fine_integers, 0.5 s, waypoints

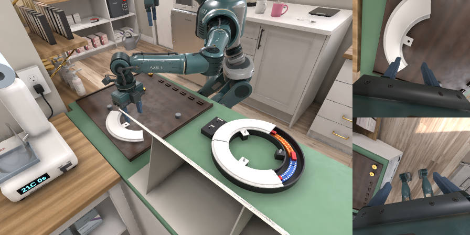R 415 -28 233, 0 0 -100, 0 -100 0, 110. L 380 633 76, 0 -1 -100, -52 -85 1, 55. Base. Camera 130 1200 559, 11 -75 -65, -99 -11 -5
41535,-2818,23336,-31408,6,-25,11000,38046,63268,7567,30161,-8511,-3,5485,0,0,0

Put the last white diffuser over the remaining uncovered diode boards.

41551,-2833,23325,-31405,8,-1,11000,45751,65953,6386,29499,-11132,73,5485,-6,1,0
